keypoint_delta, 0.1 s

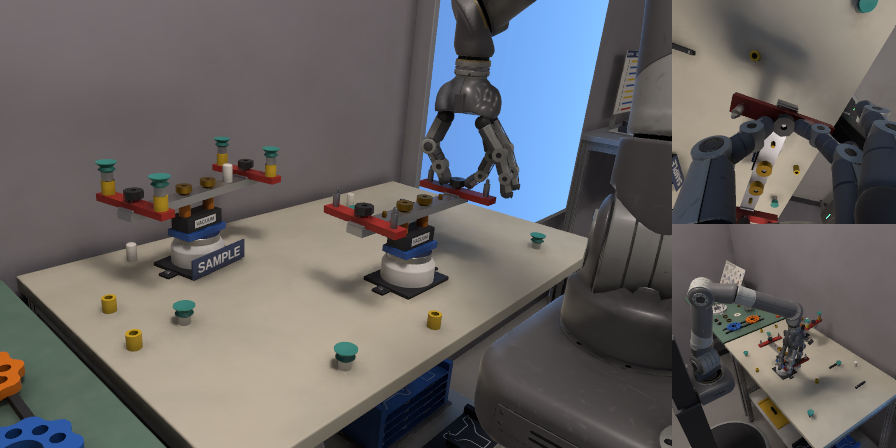R 239 254 991, 0 100 0, 89 0 -46, 24, tips 0 -25 176, 30 95 176, 0 22 178, -30 94 176. Base. Camera 428, 2 34 94, 100 -6 0

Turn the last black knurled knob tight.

R500499499497500504505500499t500497499i500500500m500503499r500500500 B500500500
